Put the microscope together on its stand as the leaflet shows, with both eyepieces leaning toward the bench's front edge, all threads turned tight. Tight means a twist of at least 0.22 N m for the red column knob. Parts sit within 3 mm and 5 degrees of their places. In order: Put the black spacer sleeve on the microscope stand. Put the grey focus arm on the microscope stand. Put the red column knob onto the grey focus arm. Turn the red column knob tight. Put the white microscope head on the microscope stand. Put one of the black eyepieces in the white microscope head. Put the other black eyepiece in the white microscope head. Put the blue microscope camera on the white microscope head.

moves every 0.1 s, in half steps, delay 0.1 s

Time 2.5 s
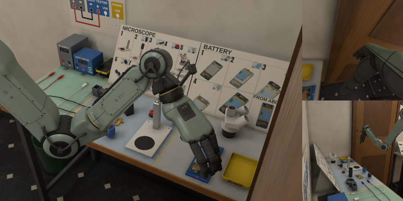C536 R534649394517598505550496414115t519487648i527625649m505626650r484626645e440650408

hold
B505500500
B516500500
B526500500
B530500500
B524500500
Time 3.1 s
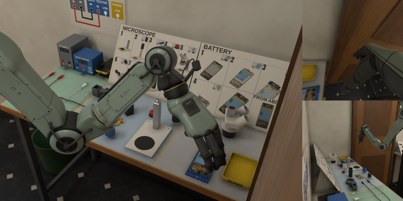C536 R539649400517598505550496414115t519487648i527625649m505626650r484626645e444650413

hold
hold
hold
hold
hold
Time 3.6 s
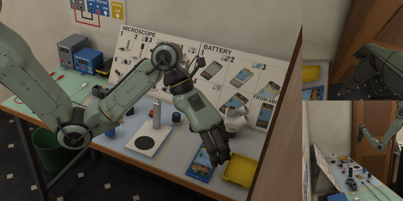C536 R541648403518598505550496414115t519487648i527625649m505626650r484626645e448650418

hold
hold
hold
hold
hold
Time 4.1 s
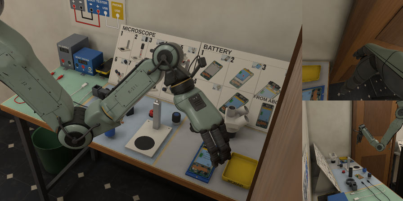C536 R542649403517598505550496414115t519487648i527625649m505626650r484626645e448650418

R493504520499496502500t500502501i500498501m500498500r500498500
R483508534499492502500t500505501i500495501m500494500r500495500
R473508545499486502500t500508501i500492501m500491500r500491500
R466508552498478503500t500510500i500490500m500490500r500490500
R466510557495470507500t500511500i500490500m500489500r500489500
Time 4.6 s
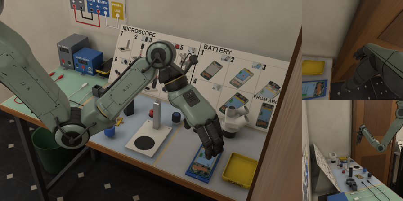C536 R537650412516599505558495418105t520494649i527618650m505619650r484619645e444652419

R469512557495464507500t500511500i500490500m500489500r500489500
R473512552495462507500t500511500i500490500m500489500r500489500
R476510544495462507500t500511500i500489500m500489500r500489500
R477508540495462507500t500511500i500490500m500489500r500489500
R477506540495462507500t500501500i500501500m500499500r500495500
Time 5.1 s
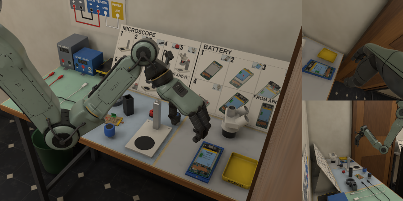C536 R529653426508600504582495443072t520511649i527601650m505602650r484602645e435655421

R479508539494462505500t500509500i500496500m500498500r500495500
R478508541492462504500t500499500i500499500m500498500r500499500
R478508541493462503500t500503500i500496500m500495500r500497500
R477508540493462503500i500499500m500499500
R477508540493462503500t501516498i500492499m500497499
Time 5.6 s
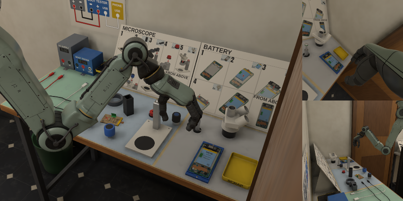C536 R523656437504600498597496478062t520516649i527597650m505596650r484596645e430656421

R477508540493462503500t500501500i500499500m500498500
R477510540493462503500t500503500i500497500
R477508540493462500500t499494500i500501500
R477508540493462500500t500497500
R477508540493464500500
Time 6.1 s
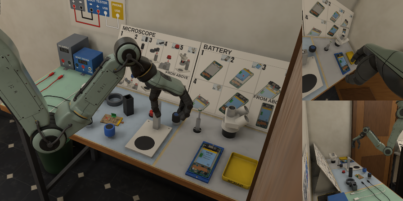C536 R517658448505599491599497515055t520520648i527593650m505594650r484595645e425658421

R475508541493462500500i500501500
R475508541494462498500
R477510540494462498500
R475510539492462497500
R475508539493462495500
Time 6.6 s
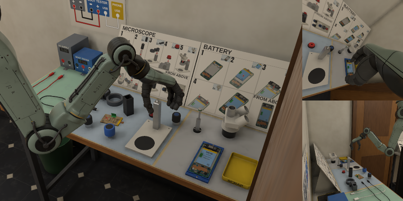C536 R510660459511598486587498550057t520518648i527594650m505594650r484595645e421658420

R475508539495462497500
R475508539495464497500
R475508539495462494500
R475508539495462494500
R475510539496462495500
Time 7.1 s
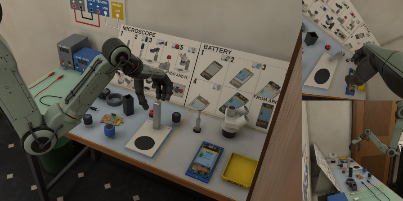C536 R504662470521596485562498578057t520518648i527594650m505594650r484595645e417659420

R475510539496462495500
R476508537497462493500
R476508537497462493500
R476508537497462493500
R476508537497462493500
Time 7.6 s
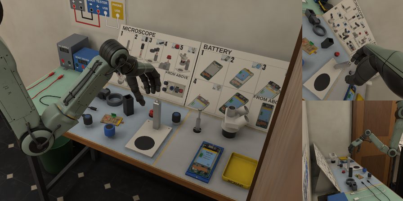C536 R497665481532594491530499596057t520518648i527594650m505594650r484595645e415659420

R476508537500464493500
R476508537500464493500
R474510536500462493500
R476510537500462493500
R476508537500462493500
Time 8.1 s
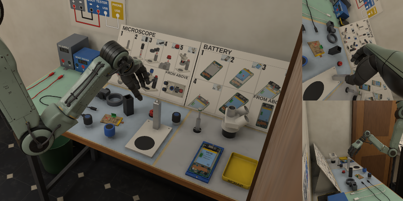C536 R491667492541591503493500600057t520518648i527594650m505594650r484595645e414659420

R474510540503462492500
R471512548503462492500
R466514554502462494500
R465516559502466494500
R465522559503476495500
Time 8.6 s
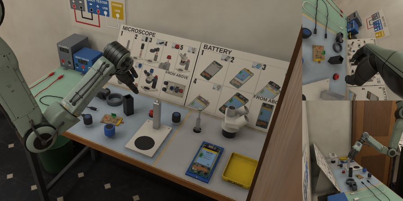C536 R483670507544588520458501591057t520518648i527594650m505594650r484595645e416659422

R469526554504486498500
R478526538503492500500
R487524522500496500500
R493516510
hold
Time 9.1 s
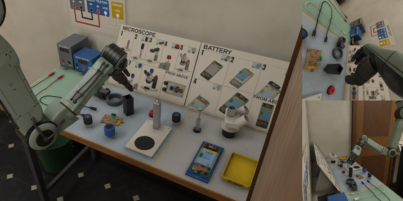C536 R476677518543587525449501586057t520518648i527594650m505594650r484595645e415659424

hold
hold
R500518497t500503500i500497500m500497500r500497500
R501540496502500501500t500508500i500496500m500498500
R501554496t500501500i500499500m500499500r500499500
R501560496t500503500i500498500m500498500r500499500
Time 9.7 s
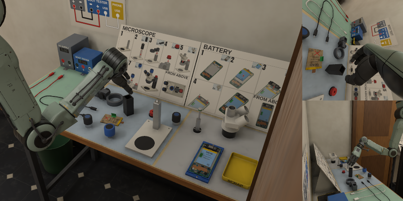C536 R476681518543587526449500586052t520521648i527592650m505592650r484593645e414659423

R500554497t500498500i500499500m500499500
R498544499i500499500
R500530500
R500520500
R500510500
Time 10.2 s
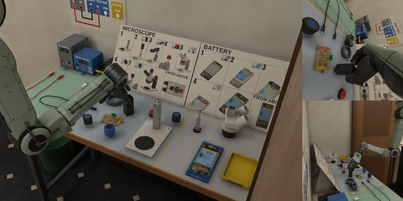C536 R476695517543587526449500586050t520521648i527591650m505591650r484592646e411660420

R498504499
hold
hold
Rt500501500i500498500m500498500r500498500
Rt500505500i500495500m500495500r500495500
Rt500508500i500492500m500492500r500491500
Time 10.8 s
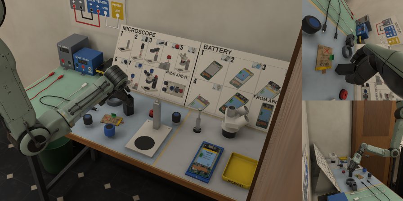C536 R476696517543587526449500586050t520521648i527590650m505591650r484592646e411660420

Rt500511500i500490500m500490500r500490500
Rt500510500i500489500m500489500r500489500
Rt500510500i500495500m500495500r500495500
Rt500505499i500497499m500499499r500496500
Rt502520494i500490496m500496497
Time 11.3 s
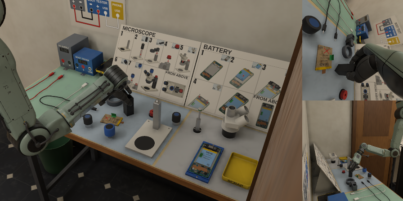C536 R476696517543587526449500586031t520530649i527580651m505580651r484578646e411660420

Rt503532488i500482494m500491496
Rt504535486i499480493m500489496r500494498
R500498500t503535487i499477493m500487496
R500490500
R502480501m501487496
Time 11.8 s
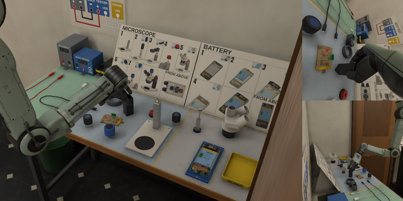C536 R476696517543587526449500586028t521533648i527581650m505581650r483576645e411660420

R504466498500502500500
R506454495500506500500
R513446489500516500500
R519442484500526500500
R524444480500532500500
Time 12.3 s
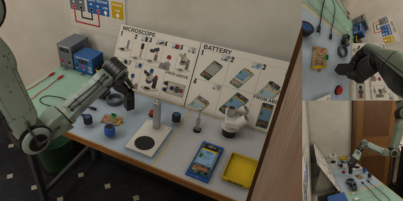C536 R478686516544587523454500589028t521533648i527580650m505580650r484573644e411660420

R527448480501536498500
R528450478501536498500t502535487m500487495r500500501
R525450479500536500500
R527448480500536500500
R526448481500536500500r501499500
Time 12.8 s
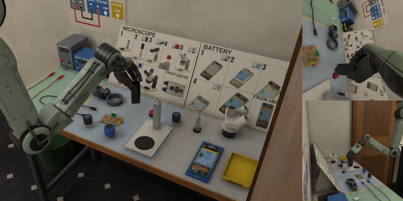C536 R485672509549587508486499599028t520533648i527580650m505580650r483573645e412660421

R527450480498536499500
R528450478498536499500
R532454476500536500500
R536456474500536500500
R541462470498534499500
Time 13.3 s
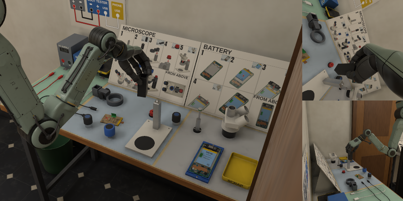C536 R493658502548587491521499598028t520533648i527580650m505580650r484573645e417658427

R545468468498532499500
R545480468498526499500
R541494470498516499500
R528508478498508499500t501535486m501486494
R513516489
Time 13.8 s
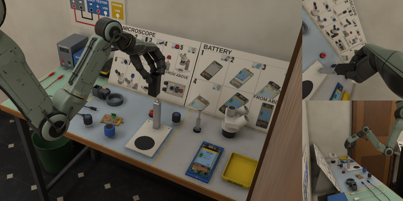C536 R505651493544587478546499589028t520533648i527580650m505580650r484573645e423656432

R504512498
R500504500
hold
hold
R498504503499498494500
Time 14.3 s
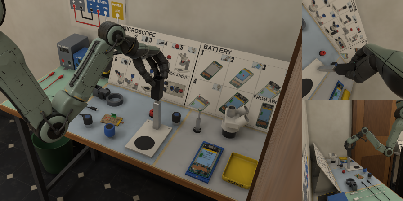C536 R507654491544587477547499588028t520533648i527580650m505580650r484573645e423657431

R497508505500494490500
R497514505
R499518502
R500520500
R501520498t500534487i500476492
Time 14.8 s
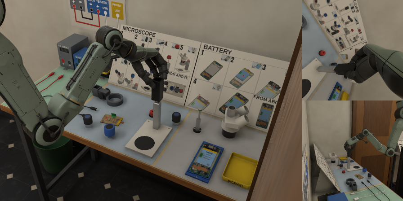C536 R506657492549585478544498590028t520533648i527580650m505580650r484573645e419658428

R500518500
R500518500
R500524500
R500534500
R498548499
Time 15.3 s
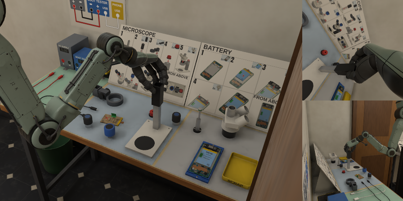C536 R507663492549585478544498590028t519533648i528580650m505581650r484573645e417659426

R498560499
R500568500
R500568500
R500566500
R500564500
